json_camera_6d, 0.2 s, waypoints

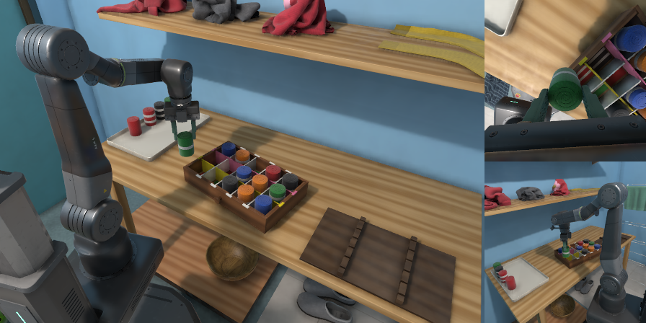R -198 -89 1103, -1 80 60, 99 -6 10, 51. Base. Camera 768, 1 -80 -60
{"arm": {"position": [-0.198, -0.089, 1.103], "rotation": [-0.112, -0.594, 0.796, 0.994, -0.056, 0.097], "gripper": 0.051}, "base": [0.000, 0.000, 0.000]}

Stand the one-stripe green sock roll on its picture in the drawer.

{"arm": {"position": [-0.153, -0.071, 1.079], "rotation": [-0.111, -0.591, 0.799, 0.994, -0.061, 0.093], "gripper": 0.036}, "base": [0.000, 0.000, 0.000]}
